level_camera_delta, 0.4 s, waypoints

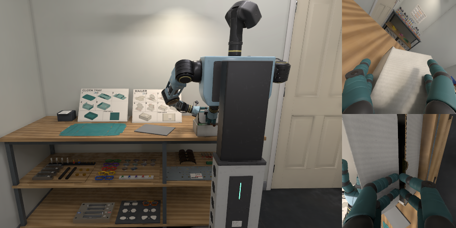R 267 405 1400, -3 77 64, 3 64 -76, 0, tips 19 -8 129, 19 8 129, -19 8 129, -19 -7 129. L 286 398 1537, 95 31 -5, 18 -67 -72, 112, tips 18 66 131, 19 -66 131, -19 -66 131, -19 65 131. Base. Camera 514, 0 25 97, 100 -1 0

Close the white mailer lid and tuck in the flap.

R500500501500500500508t500495502i500503502m500504501r500495502 L500507492521496504500i500500500m500502500r500497501 B500500500
